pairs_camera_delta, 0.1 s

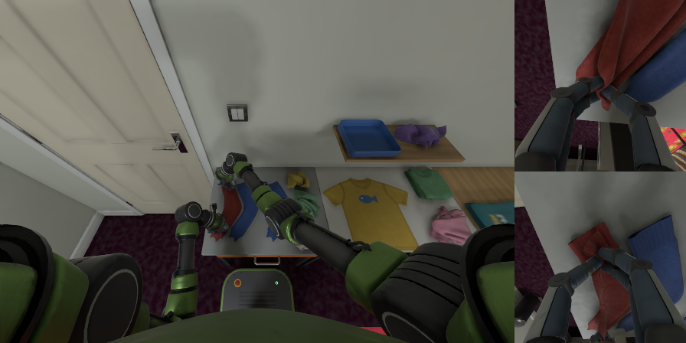R -162 82 949, 0 58 82, 100 0 0, 0, tips 0 -5 145, 12 6 146, -12 7 147. L -179 278 812, 0 57 82, 100 -4 2, 0, tips 0 9 145, 12 -3 146, -12 -3 147. Base. Head 0 55. Camera 1657, 0 -57 -82

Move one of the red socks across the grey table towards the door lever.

R: position x=-4 y=+5 z=+7 rotation rx=+0.1 ry=-0.1 rz=+0.1 thumb thumb_x=+0 thumb_y=+29 thumb_z=-19 index index_x=+0 index_y=-22 index_z=-12 middle middle_x=+0 middle_y=-26 middle_z=-14 | L: position x=-5 y=+4 z=+6 rotation rx=+0.0 ry=-0.2 rz=+0.1 thumb thumb_x=+0 thumb_y=-31 thumb_z=-20 index index_x=+0 index_y=+24 index_z=-14 middle middle_x=+0 middle_y=+24 middle_z=-14 | base forward=+0 left=+0 turn_left=+0.0
